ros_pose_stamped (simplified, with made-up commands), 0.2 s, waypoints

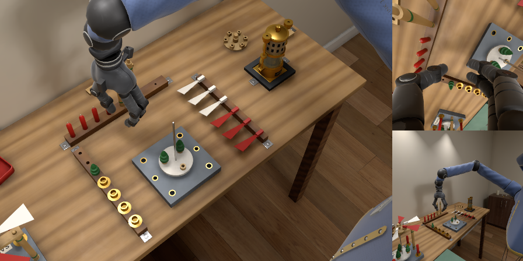R 783 97 1000, -6 3 -100, -98 -19 5, 40, tips 0 -32 177, 15 30 178, -15 31 178. Base. Camera 192 506 1972, 35 -42 -84, -76 -64 0
pose: {position: {x: 0.7833, y: 0.0974, z: 0.9997}, orientation: {x: 0.771, y: -0.636, z: -0.032, w: 0.005}}
gripper: {position: 0.0402}
thumb: {thumb_x: 0.0000, thumb_y: -0.0322, thumb_z: 0.1766}
index: {index_x: 0.0152, index_y: 0.0303, index_z: 0.1783}
middle: {middle_x: -0.0152, middle_y: 0.0306, middle_z: 0.1780}
base: {forward: 0.0000, left: 0.0000, turn_left: 0.000}

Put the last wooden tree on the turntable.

pose: {position: {x: 0.7920, y: 0.1101, z: 0.9984}, orientation: {x: 0.670, y: -0.742, z: -0.028, w: 0.001}}
gripper: {position: 0.0407}
thumb: {thumb_x: 0.0000, thumb_y: -0.0328, thumb_z: 0.1764}
index: {index_x: 0.0152, index_y: 0.0305, index_z: 0.1782}
middle: {middle_x: -0.0152, middle_y: 0.0308, middle_z: 0.1779}
